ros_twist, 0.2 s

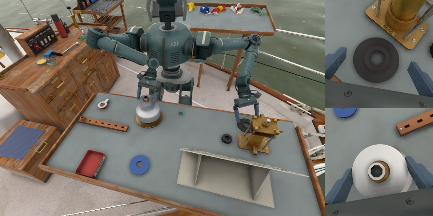R 388 -47 1051, 57 -10 -82, -17 -98 0, 90. L 305 529 946, 55 33 -77, 50 -87 -1, 110. Base. Camera 997 249 1724, -63 -21 -75, -26 96 -5

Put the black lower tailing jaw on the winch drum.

right_twist: {linear: {x: -0.003, y: 0.000, z: -0.088}, angular: {x: 0.00, y: 0.00, z: 0.00}}
right_gripper: {position: 0.078}
left_twist: {linear: {x: 0.000, y: 0.000, z: 0.000}, angular: {x: 0.00, y: 0.00, z: 0.00}}
left_gripper: {position: 0.110}
cmd_vel: {linear: {x: 0.000, y: 0.000}, angular: {z: 0.00}}
